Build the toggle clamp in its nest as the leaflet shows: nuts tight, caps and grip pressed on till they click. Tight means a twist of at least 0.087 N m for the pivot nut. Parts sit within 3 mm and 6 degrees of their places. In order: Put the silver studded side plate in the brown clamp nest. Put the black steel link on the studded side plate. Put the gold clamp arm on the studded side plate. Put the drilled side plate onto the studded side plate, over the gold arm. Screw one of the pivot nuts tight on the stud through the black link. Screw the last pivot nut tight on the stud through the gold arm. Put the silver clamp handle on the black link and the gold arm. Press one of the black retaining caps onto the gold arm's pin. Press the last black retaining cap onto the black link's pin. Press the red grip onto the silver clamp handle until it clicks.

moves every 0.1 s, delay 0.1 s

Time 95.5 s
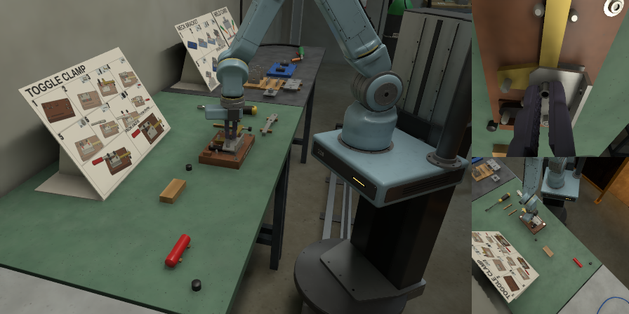C529 R498617487500600500599500487009e543499491

R502502499500558499500
R502502499501558499500
R501502499501557499500
R501502499500557499500
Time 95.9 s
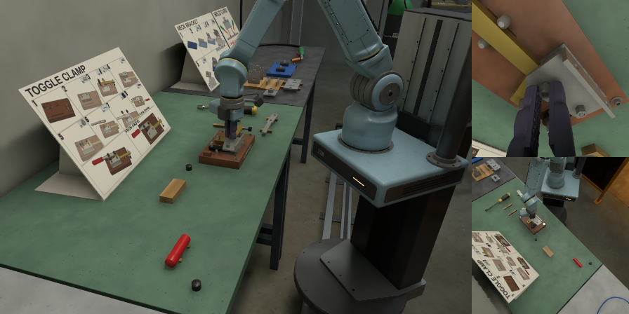C529 R497617487499600500564500423009e544499484

R501502499500558499500
R501502499500557499500
R501502500500557499500
R501502500500558499500
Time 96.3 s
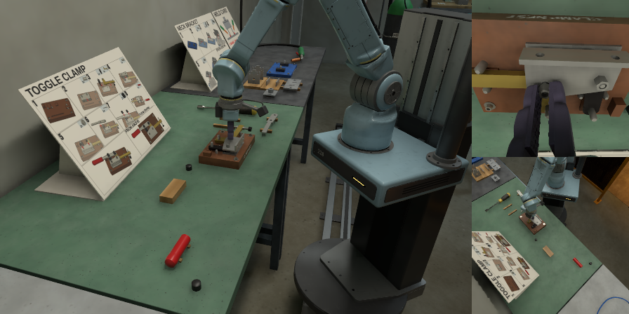C529 R496617487499600500485500401009e545502474

R501502500500558499500
R501502500500557499500e499514470
R501502500500557499500
R502502500500557499500
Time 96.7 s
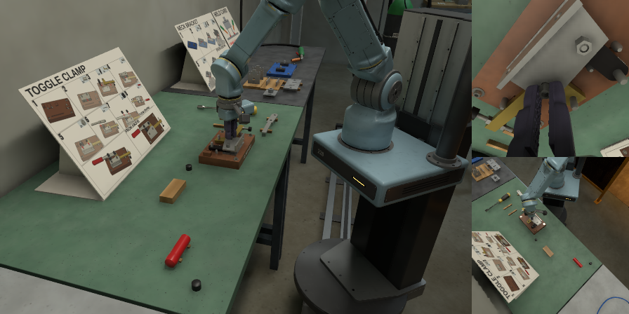C529 R495617487499600500416500446009e545506463

R502502500499557500500
R502502500500557500500
R502502500500557500500
R502502500500557500500e498525470
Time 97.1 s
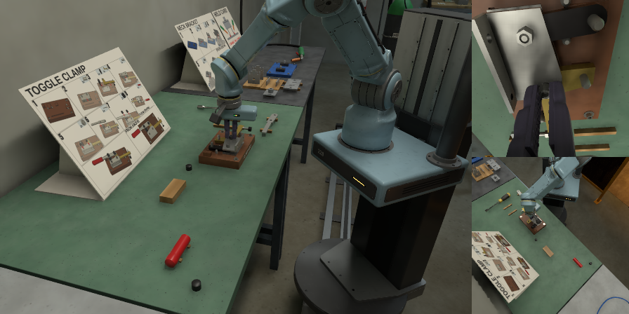C529 R495617488500600501404500528009e545513451

R502502500499558500500
R502502500500557500500
R502502500500557500500
R502502500500557501500
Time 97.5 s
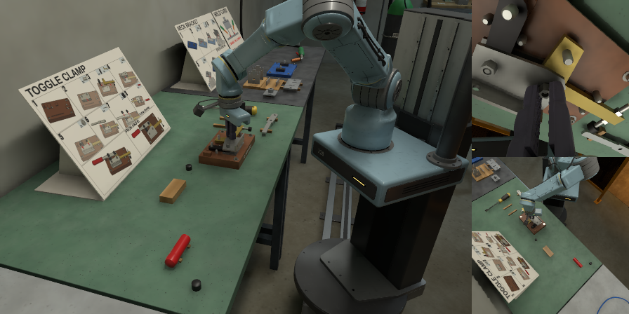C529 R496617489501600500458500591009e544523440

R503502500501556501500
R503502500501555500500
R503502500501552500500
R502502500501541500500
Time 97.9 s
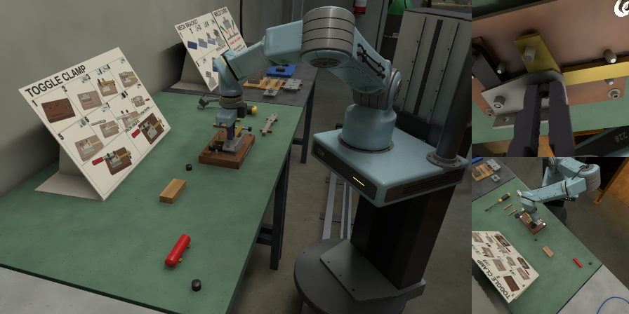C529 R497617488500600499546501589009e543538429

R502502500501529500500
R501502501501516500500
R501502501
hold
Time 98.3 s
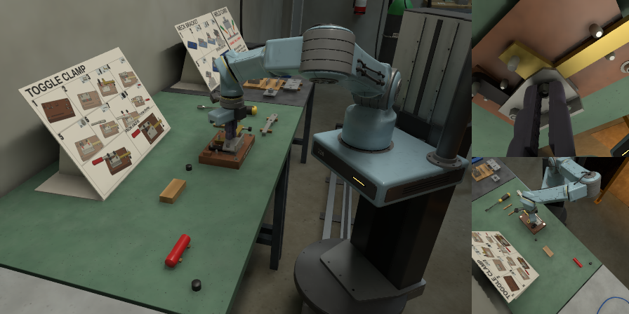C529 R497617488500600500568500573009e543542427

hold
R500500500500500500500
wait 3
R500500500500500500514
R501501500500500500509
hold
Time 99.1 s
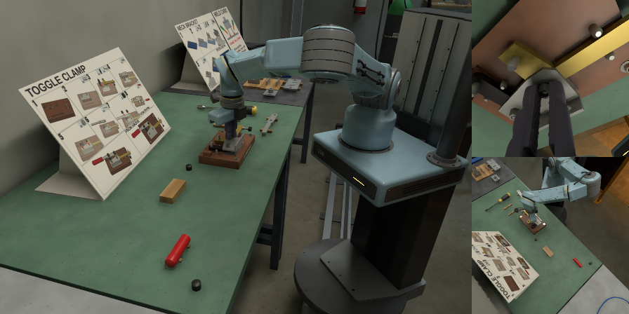C529 R497617488500600500568500573018e543543426

hold
R500500501500497500500
R502499503500487500500
R502499503500475500500
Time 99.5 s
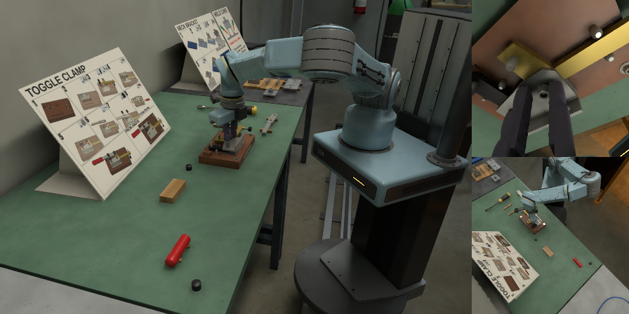C529 R498618489500600500565500576018e543542427

R499499503500461499500
R496500502500451499500
R495500501499446500500
R496500499499444500500
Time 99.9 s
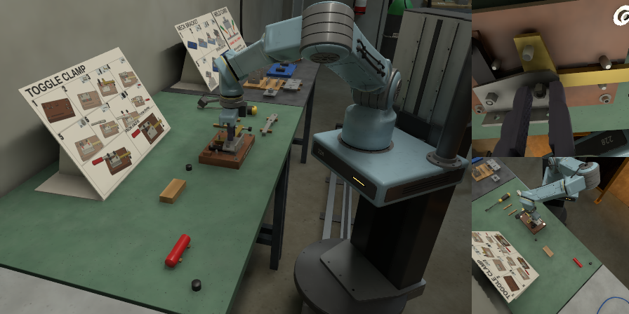C529 R497617490500600500508500600018e543533432

R496500499500443500500
R496500498500443500500
R496499497500443499500
R497499497500444499500
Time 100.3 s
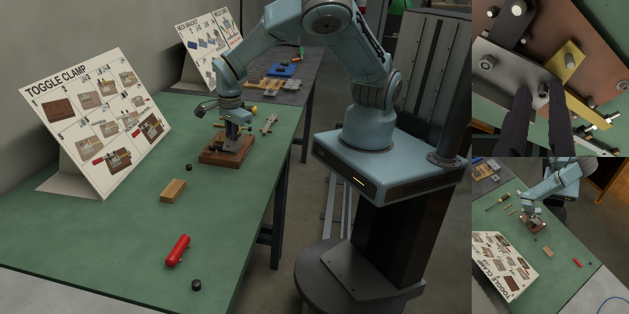C529 R495617489500600500430500571018e543521443

R498500496499444500500e501481524
R499500496499443500500
R500500495500444499500
R501500495500444499500
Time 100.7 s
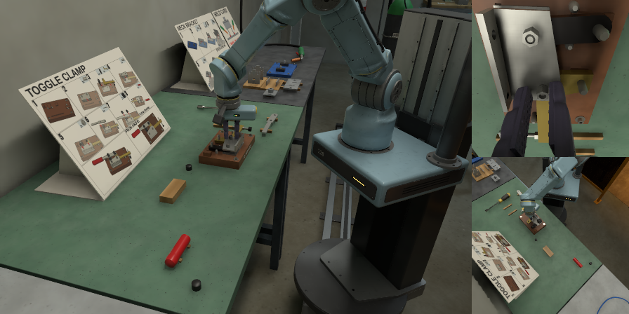C529 R495617487500600500400500494018e544512454

R502500496500443500500
R503500497499443500500
R503500497500444500500
R503500498500444500500
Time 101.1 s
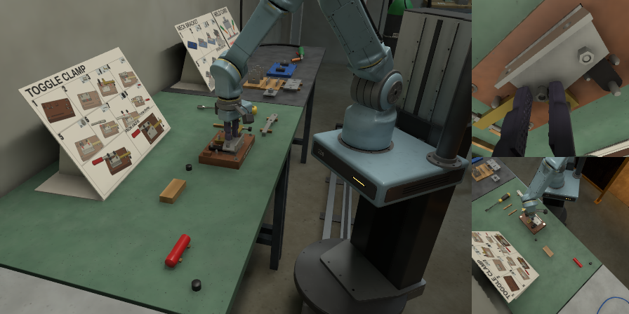C529 R496617486500600500439500421018e544505465

R504500498500444499500
R505500500500444500500
R505500501499444500500e500493521
R504500502499443500500
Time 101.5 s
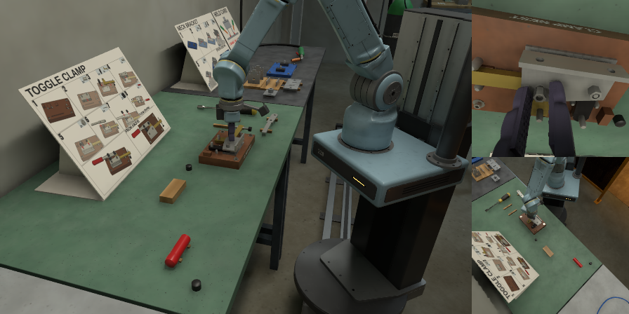C529 R497617485500600500520500402018e544501476

R503500502500444500500
R504500503500444500500
R503500504500443500500
R502500504500444500500
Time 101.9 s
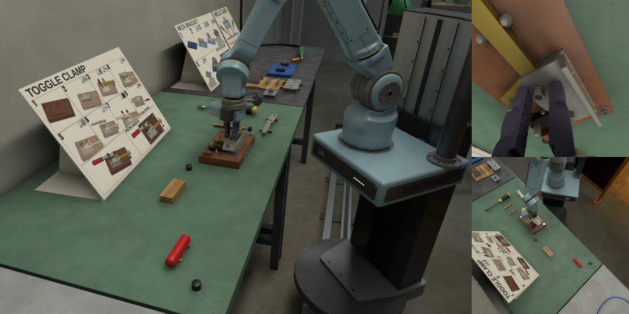C529 R499617487500600500592500461018e544499488

R501500504499444500500
R500500504499445500500
R499500505500446500500
R498500503500452500500
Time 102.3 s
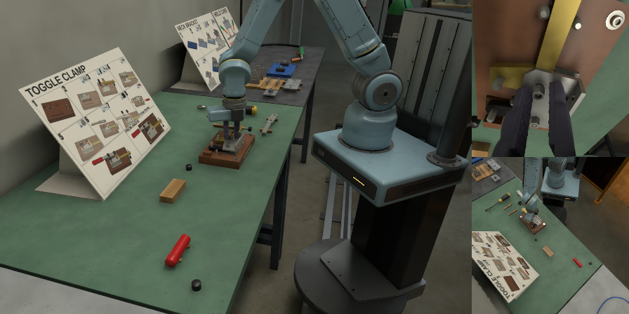C529 R499617488500600500595500533018e543498496

R496501501499464500500e497502511
R496501499499476500482
R498501498500489500500
hold
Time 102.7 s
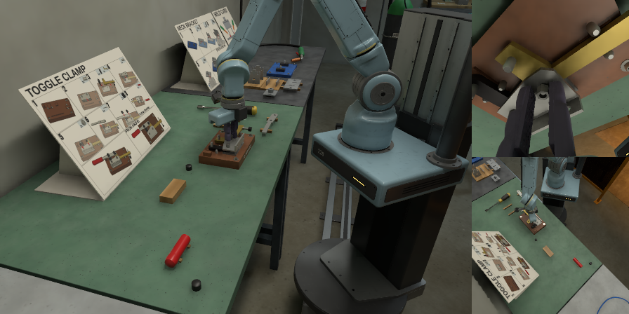C529 R498618488500600500568500573011e542499501

hold
hold
hold
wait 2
R500500500500510500500
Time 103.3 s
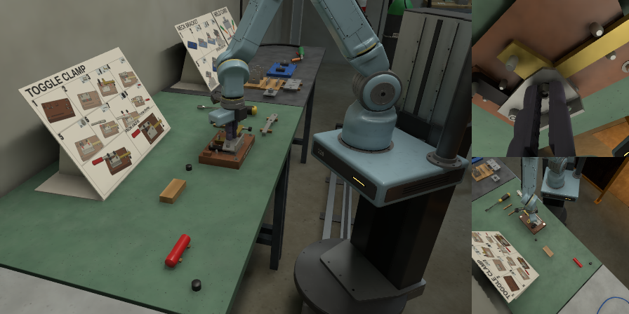C529 R498618488500600500568500573009e541499501

R500500500500522500500
R501500499500536500500
R501500499501547500500
R501500499501554499500
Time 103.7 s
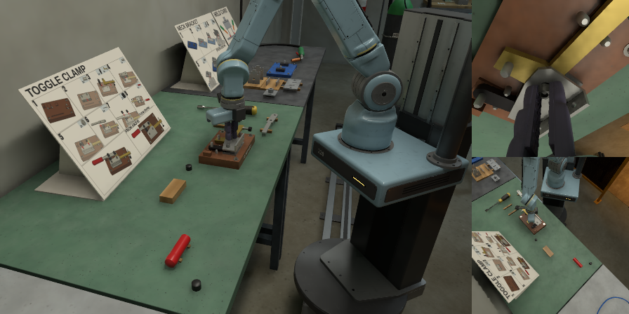C529 R498618488500600499587500549009e542499498

R501500499501556500500
R501500499501557500500
R501500499501557499500
R501500499500558499500
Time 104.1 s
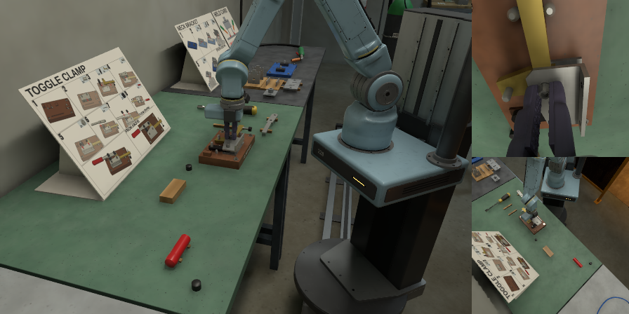C529 R497618487499600500595500470009e543499490

R501500499500557499500e502503475
R501500500501558499500
R501500500501557499500
R501500500500557499500
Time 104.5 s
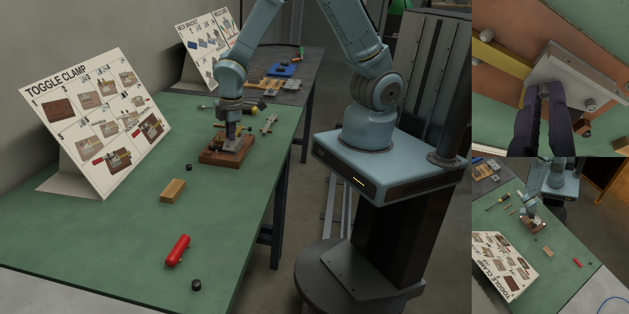C529 R497618486499600500540500408009e543501480

R501500500500557499500
R501500500500557499500
R501500500500557499500
R501500500500558499500
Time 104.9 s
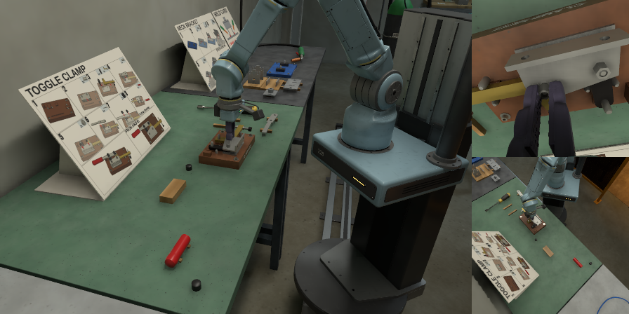C529 R496618487499600500457499410009e544503470

R501500500500557499500e500515469
R501500500500558499500
R502500500500557499500
R502500500500557499500
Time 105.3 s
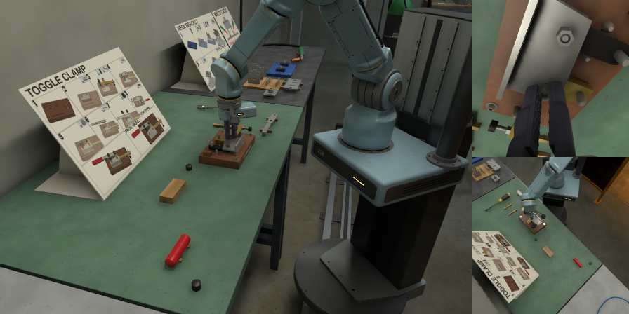C529 R495618488499600500403499474009e544509458

R502500500500557499500
R503500500500557500500
R503500500500557500500
R503499500500558500500
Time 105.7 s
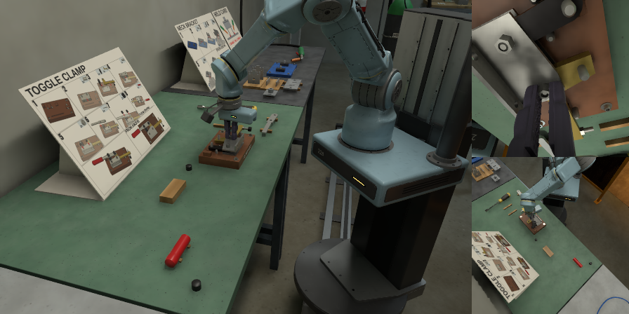C529 R496618488500600500417500555009e544517446

R503499500500557500500
R503500500500557500500
R503500499500557500500
R503499499501555500500e500533476
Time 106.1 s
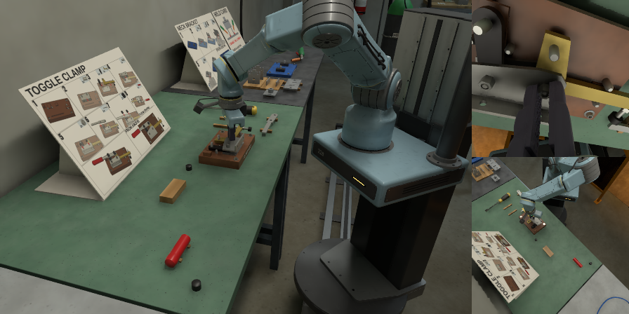C529 R497618489500600499488501599009e544528436

R502499499501551500500
R502500500501540500500
R501500500501528500500
R501499500501515500500
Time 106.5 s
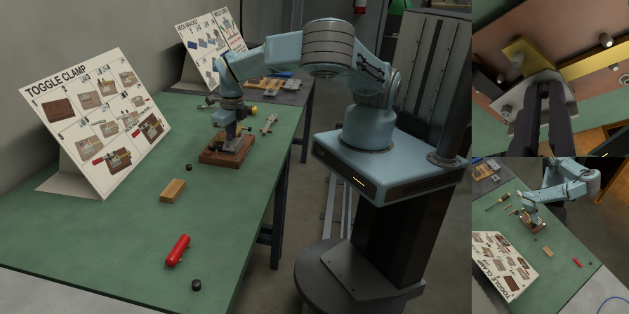C529 R497618488500600499558500582009e543541428

hold
hold
R501499500501500500514
R501500500500500500509
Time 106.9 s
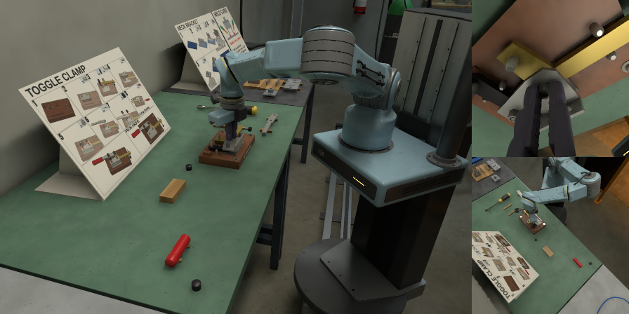C529 R497618488500600499568500573009e543543426

R500501500500500500500
R500501500
R500500500500498500500
R501499502500490500500
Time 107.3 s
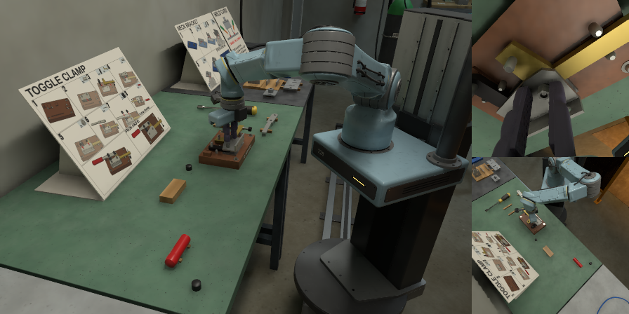C529 R498618488500600500568500573018e543543426

R501499504500479500500
R500499504500465500500
R497499503500453500500
R496499501500447499500
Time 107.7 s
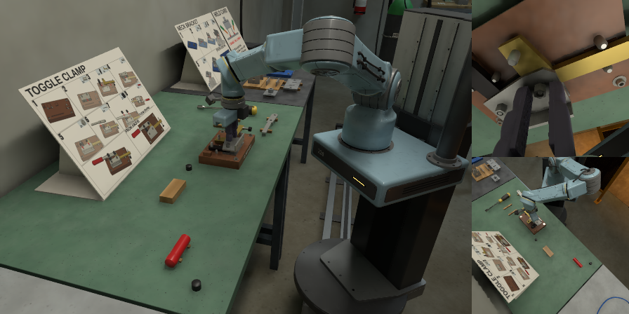C529 R498618489500600500542500591018e543537429

R496500500500444499500
R496500499499443500500
R496500498499443500500
R496500497500444500500
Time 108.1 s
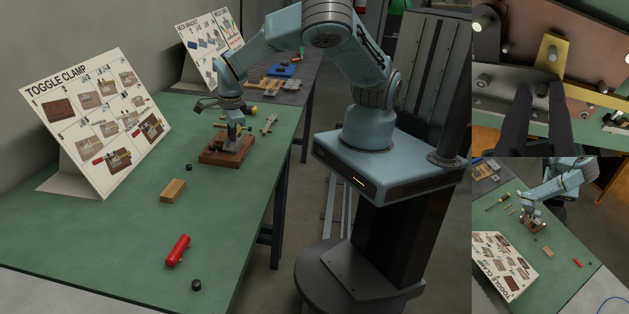C529 R496618489500600500462500593018e543525439

R496500497500444499500
R497499496499443499500
R498499496499443500500e501481524
R500500496500443500500e502483523
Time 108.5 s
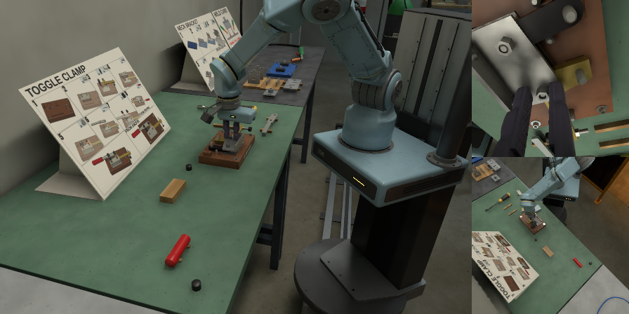C529 R495618488500600500405500532018e543515450

R501500495500444499500e501484524
R501500496500444499500e501485525
R502500496500444500500e501486525
R503500497499444500500e501487525
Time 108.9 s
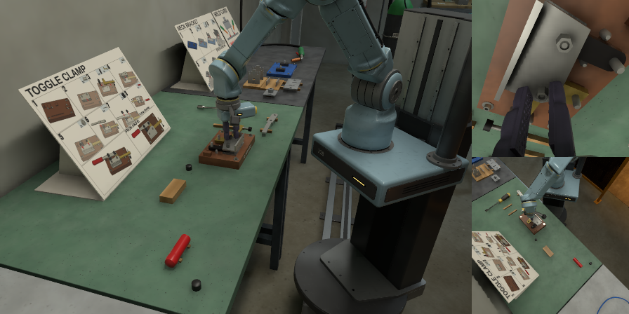C529 R495618486500600500414500450018e544508461

R504499498499443500500
R505500499500443500500
R505500499500444500500
R504500500500444500500
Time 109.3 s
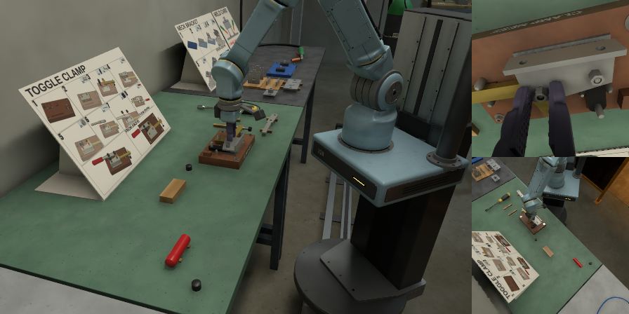C529 R497618485500600500482500402018e544502472

R504500501500444500500
R504499502500444500500
R504500503500444500500
R503500504499444500500
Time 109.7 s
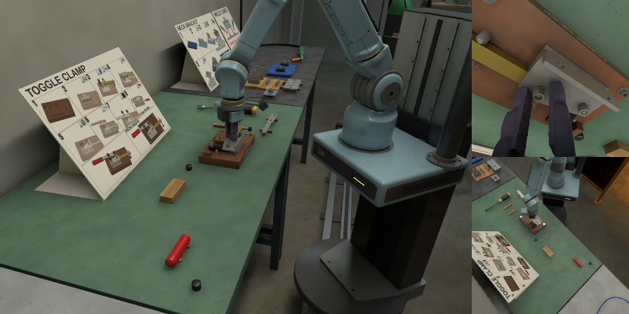C529 R498618486500600500562500422018e544500482

R502500504499444499500e499498520
R501500505500444500500
R500500504500444500500
R499500505499446500500
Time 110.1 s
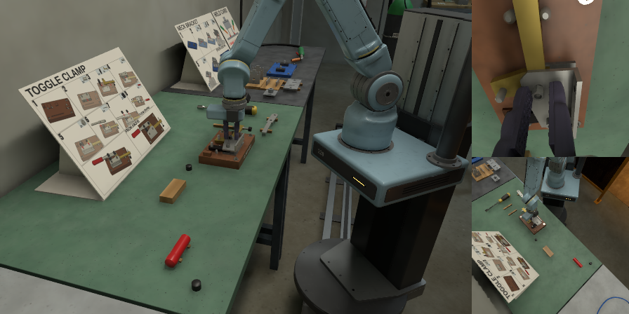C529 R499618487500600500600500496018e543499492

R498500504499449500500
R497500502500459500500
R496501499500472500482
R497501498500486500500
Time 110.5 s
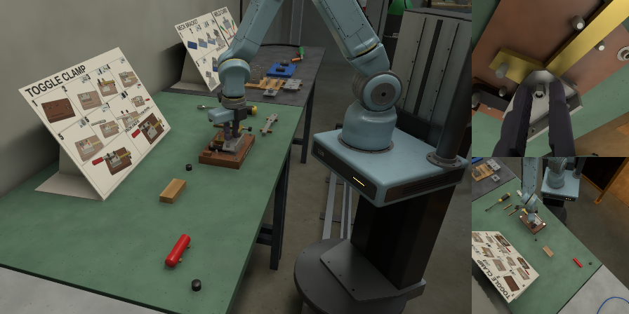C529 R498618489500600500577500564018e542499500

hold
hold
hold
hold
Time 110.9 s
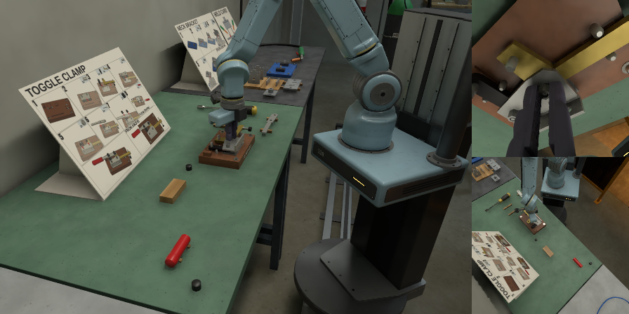C529 R498618488500600500568500573009e541500501

R501500500500510500500
R501500500500522500500
R501500499500536500500
R501500499500547500500
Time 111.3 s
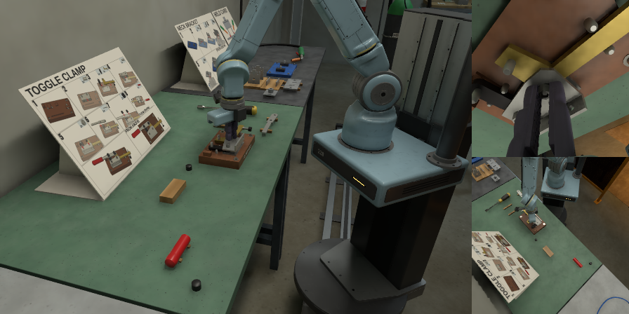C529 R498618488500600500578500562009e541499500

R501500498500553500500e502499477
R501500498501557500500
R501500498501557499500
R501500499500558499500
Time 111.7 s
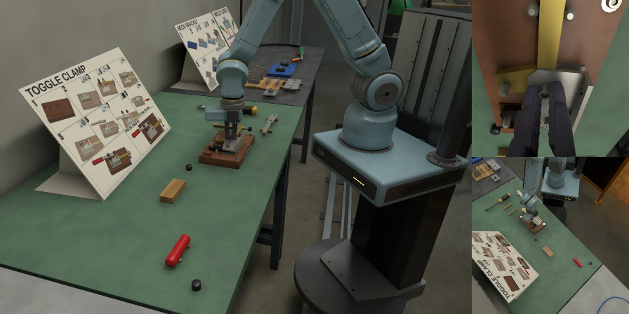C529 R498618487500600500600500491009e542499491

R501500499501557500500
R501500499501557499500
R501500499500558499500
R500500499500558499500
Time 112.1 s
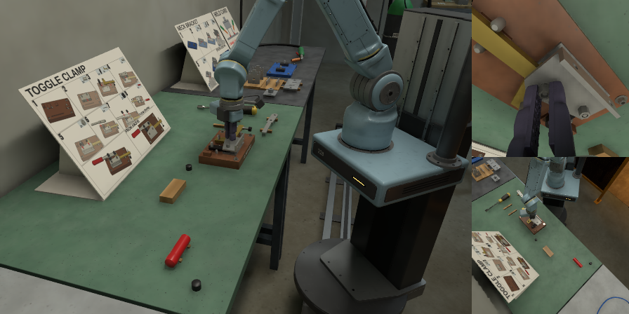C529 R497618486499600500559500419009e543500482

R501500500501558499500
R501500500500558499500
R501501500500557499500e501510472
R501501500500557499500
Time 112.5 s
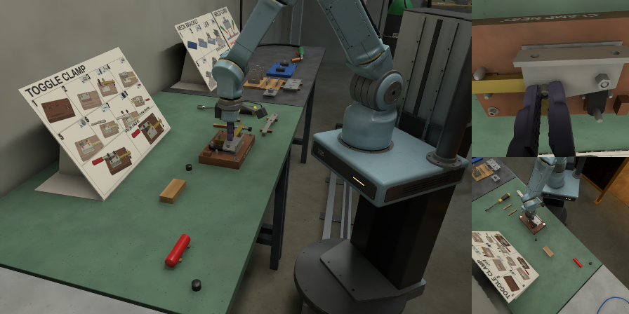C529 R496618487499600500477500403009e544502473

R501501500500558499500
R501501500500558499500
R501501500500558499500
R502501500500557499500
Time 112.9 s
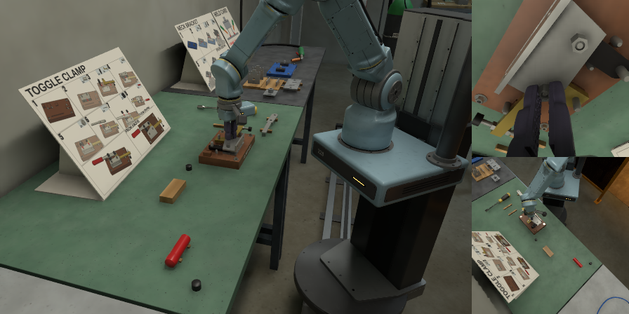C529 R495618487499600500411499454009e544507461

R502500500500557499500e500520469
R502500500500557500500
R503500500500557500500
R503500500500557500500
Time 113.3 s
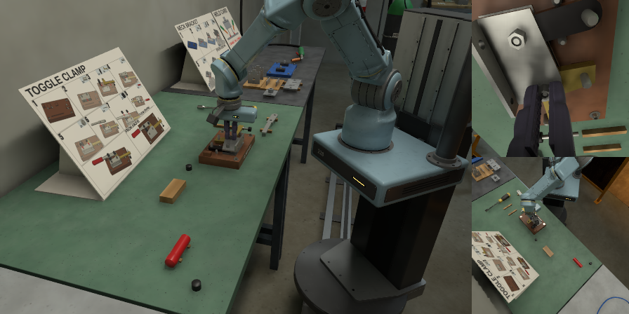C529 R495618488500600500407500536009e544515449

R503500500500557500500
R503500500500557500500
R503500500500557500500
R503500499501557500500
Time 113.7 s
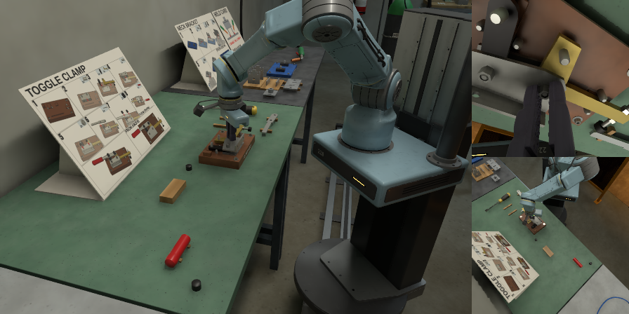C529 R496618489500600499466501594009e544526438

R503500499501556500500
R503500499501552500500
R503500499501542500500
R502500500501529500500
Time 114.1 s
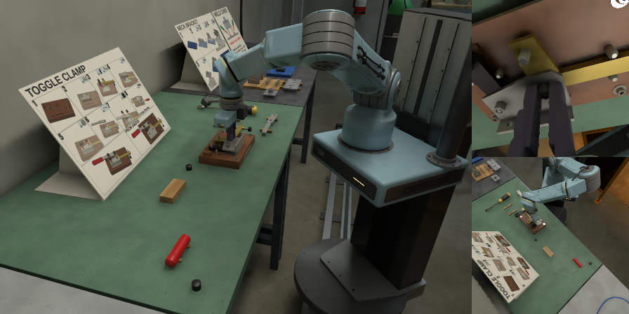C529 R497618488500600499546500589009e543538429

R502500500501515500500
hold
hold
R500500500500500500500
